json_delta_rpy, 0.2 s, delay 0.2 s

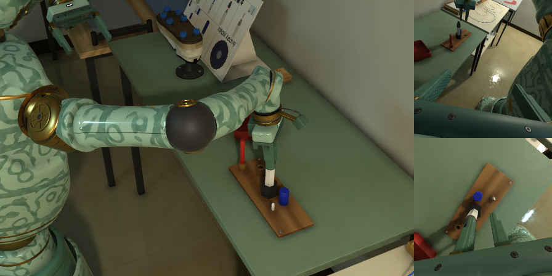R 492 -478 154, 7 -11 -99, -89 -47 -1, 26. L 353 51 325, -6 -83 -55, -100 4 5, 110. Camera -307 -1134 1027, 53 58 -62, 73 -69 -3

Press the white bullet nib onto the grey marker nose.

{"right": {"position": {"x": -5.8, "y": -6.9, "z": -21.3}, "rotation": {"roll": -3.4, "pitch": -2.2, "yaw": 6.8}}}
